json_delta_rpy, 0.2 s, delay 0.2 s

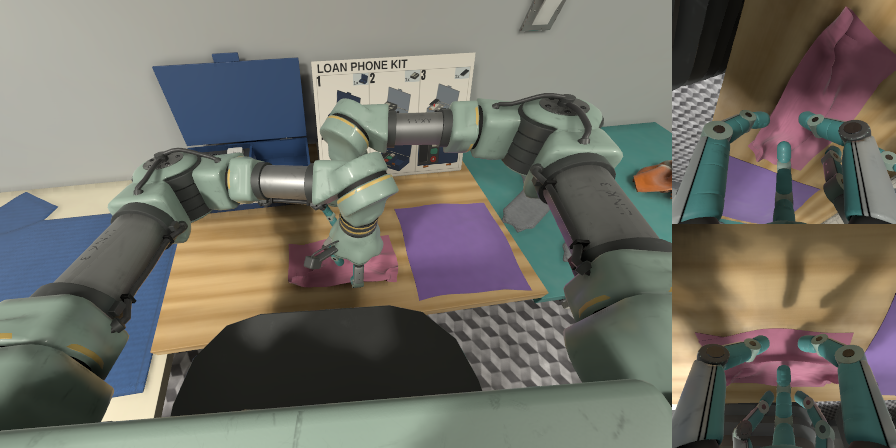R 458 -53 57, -8 0 -100, -47 -88 4, 38, tips 0 -28 146, 23 14 147, -23 13 147. L 354 -57 57, 2 0 -100, 47 88 1, 39, tips 0 28 146, 23 -14 146, -24 -14 147. Base. Head -4 53. Camera 101 -5 546, 59 -4 -80, -7 -100 0

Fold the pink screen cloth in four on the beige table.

{"right": {"position": {"x": -0.3, "y": -0.2, "z": -12.2}, "grip": 0.29}, "left": {"position": {"x": -0.3, "y": 0.0, "z": -12.4}, "grip": 0.30}}
